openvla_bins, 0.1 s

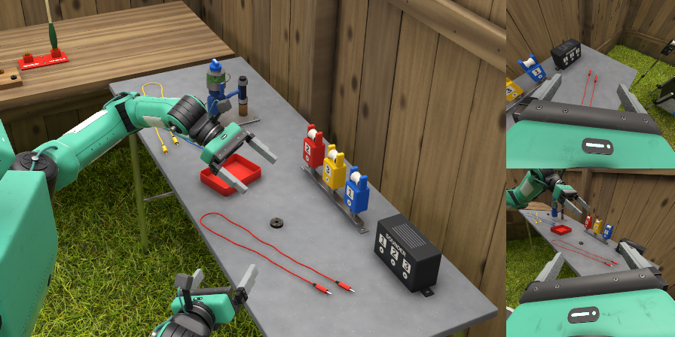R -54 203 1356, 34 -48 81, 88 -14 -46, 110. L 9 10 1585, 77 63 -12, -56 55 -62, 110. Base. Camera 1153, 0 -82 -57

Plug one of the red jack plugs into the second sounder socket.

128 128 128 128 128 128 255 131 132 133 129 124 129 255 128 128 128
